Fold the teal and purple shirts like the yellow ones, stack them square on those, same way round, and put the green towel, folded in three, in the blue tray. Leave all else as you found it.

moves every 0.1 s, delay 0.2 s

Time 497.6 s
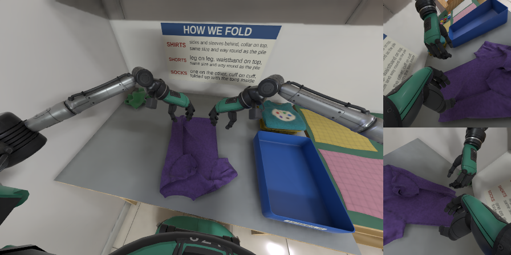C549 R527598338501600501409500542037t515520624i521573625m504573625r487574622l472576609e603550267 L487597336499600503402500478038t515479624i521427625m504427625r488426622l473425609e395554283 E509543

R503506535502498499500 L515502462
R502508528502498499500 L519503467499499500500
R501509524503498500500 L524505470499499500500
R499511520502498500500 L530507472499498500500
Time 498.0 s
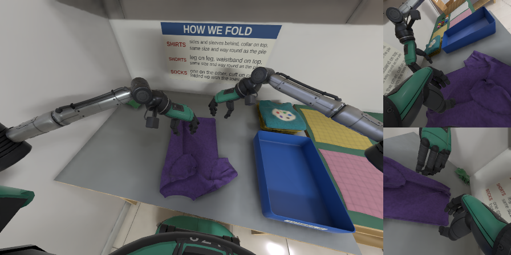C549 R529601353501600502408500538038t515520624i521574625m504573625r487574622l472576609e594551274 L492597320500600501403500477038t515480624i521427625m504427625r488426622l473424609e393554281 E509543

R498513519502498500500 L535509474e521512514
R497514517502498500500 L539511475500499500500e527514516
R496514515502498500500 L541513477
R496515513502498500500 L542515478500499500500
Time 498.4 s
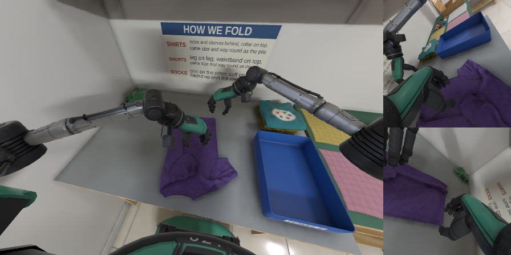C549 R528605361501600505406499535038t515520624i521574625m504573625r487574622l472576609e586553278 L504600309500600500403500475038t515480624i521427625m504427625r488426622l473424609e401559286 E509543

R497516511502498500500 L541516480
R498516509502498500500 L540517483500498500500
R498517507 L539520485
R499519505502499500500 L538524488
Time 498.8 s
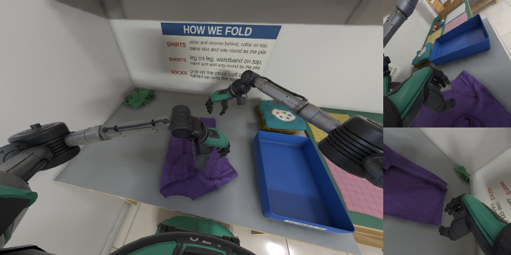C549 R527612366500600507405498532038t515520624i521574625m504573625r487574622l472576609e578555281 L521607300499600500403499474038t515480624i521427625m504427625r488426622l473424609e416568291 E509543

R500521504 L536528489501499500500
R500523502502500501500 L528532492
R500526501 L518534495500499500500
R500525500 L508532498
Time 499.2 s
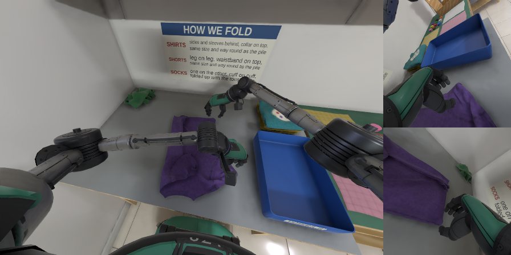C549 R526620369500600508405497531038t515520624i521574625m504573625r487574622l472576609e573558281 L536617296499600500404499472038t515480624i521427625m504427625r488426622l473424609e430575291 E509543

R499520501 L503526500e503506495
R499511500 L500515500
hold
hold
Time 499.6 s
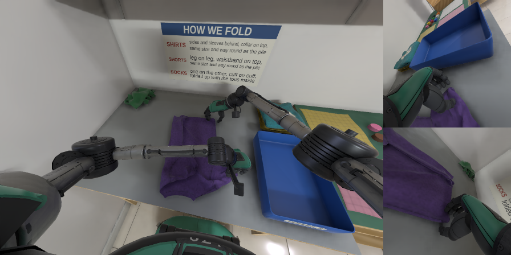C549 R526629369499600509405496531038t515520624i521573625m504573625r487574622l472576609e569561282 L539629295498600499404498472038t515480624i521427625m504427625r488426622l473424609e432578289 E509543

Rt501501500
hold
Rt501506500i500496500m500495500r500494500l500495500 Lt501495500i500505500m500505500r500506500l499505500
Rt500505500
Ri500496500m500495500r500494500l500495500 Lt501495500i500505500m500505500r500506500l500505500
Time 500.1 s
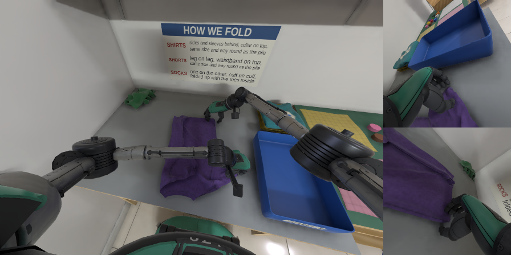C549 R526629369500600510405496531038t515520624i521574625m504573625r487574622l472576609e569561282 L539629295499600500404499472038t514479624i521427625m504427625r488426622l473424609e432578289 E509543

Rt500506500i500496500m500495500r500494500l500495500 Lt501495500i500505500m500505500r500506500l500505500
Ri500496500m500495500r500494500l500495500 Li500505500m500505500r500506500l500505500
Rt501506500i500496500m500495500r500494500l501495500 Lt501495500i500505500m500505500r500506500l500505500
Rt501507499i500496500m500495500r500494499l501495500 Lt501495500i500505500m500505500r500506500l500505500
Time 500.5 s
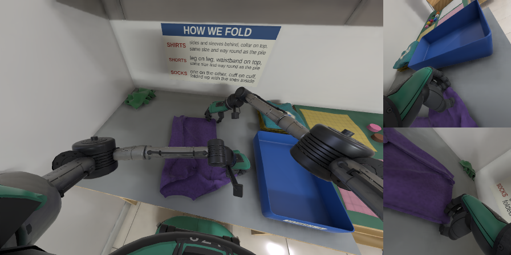C549 R526629369500600510405497531030t514522625i521568625m504566625r487565622l472569609e570561282 L539629295498600500404498472028t514476624i521434625m504433625r488434622l472431609e432578289 E509543

Rt501508499i500496500m500495500r500494499l500495500 Lt501494500i500505500m500505500r500506500l500505500
Ri500496500m500495500r500494500l500495500 Lt501494500i500505500m500505500r500506500l500505500
Rt501506500i500496500m500495500r500495500l500495500 Lt500493500i500505500m500505500r500506499l500505500
Rt500504500i500496500m500495500r500495500l500495500 L500503501t500493500i500505500m500505500r500506499l500505500
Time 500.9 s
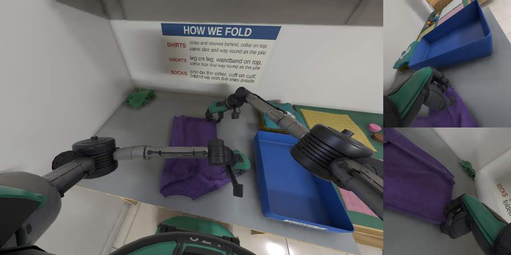C549 R526629369500600510405497531019t515528624i521564625m504560625r487558621l472563609e569561282 L539629295498600500404498472019t515474625i521440626m504440625r488442622l472438609e432578289 E509543

Rt500504500i500495500m500494500r500495500l500495500 Lt500493500i500506500m500505500r500506500l500505500
R501503500t500505500i500495500m500494500r500495500l500495500 Li500506500m500505500l500505500
Rt500506500i500495500m500494500r500495500l500495500 Lt501498499i500506499m500505500r500505500l500505500
Rt500506500i500495500m500494499r500496500l500495500 Li500506499m500506500l500505500
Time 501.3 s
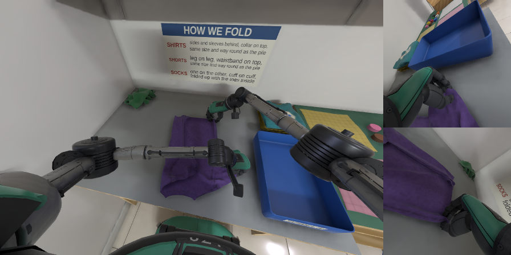C549 R526629369499600510405496531009t515532624i521559625m504554626r487552622l472556609e569561282 L539629295499600500404498472008t514469625i521446626m504446626r487449622l472444609e432578289 E509543

Rt500506500i500495500m500494499l500495500 Li500505498m500506499l500505500
Rt500507499i500494500 Lt502484496i499505498m500502498
Rt500508499i500494499 Lt503472491i498510495m501504496
Rt500508499i500493498 Lt505463485i498515493m501506495
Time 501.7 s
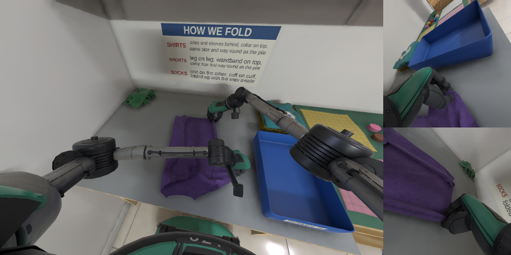C549 R526629369499600510405496531001t515536625i521554626m504549626r487547622l472550609e569561282 L539629295499600500404499472003t514469625i521452625m504451626r487453622l472450609e432578289 E509543

Rt501517495i500491497m501494497 Lt505466485
Rt503529488i499485494m501491495 Li499518492
Rt505538481i498480491m501488493 Lm500510495
Lt505467484i498519491
